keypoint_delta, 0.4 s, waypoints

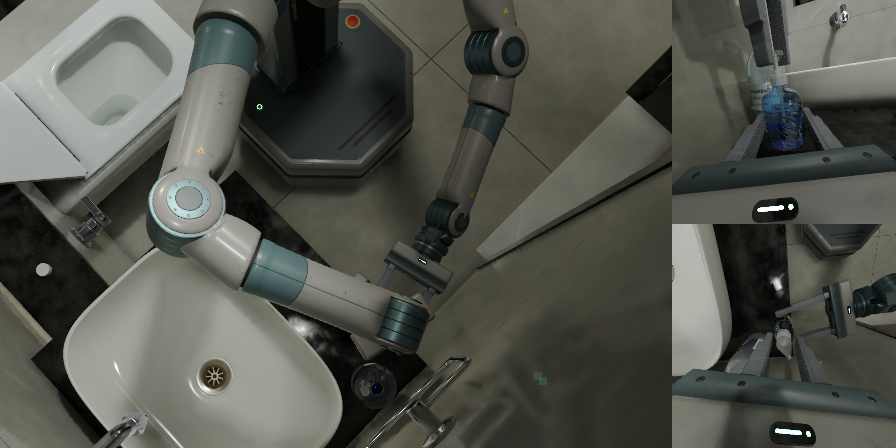R 101 1235 36, 0 100 0, 85 0 52, 42. L 102 1335 39, -52 0 -85, -85 0 52, 69. Camera 2257, 1 98 18, 100 -1 0

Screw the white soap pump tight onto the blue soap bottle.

R499528500501500499501500499 L500500500507501495492501504
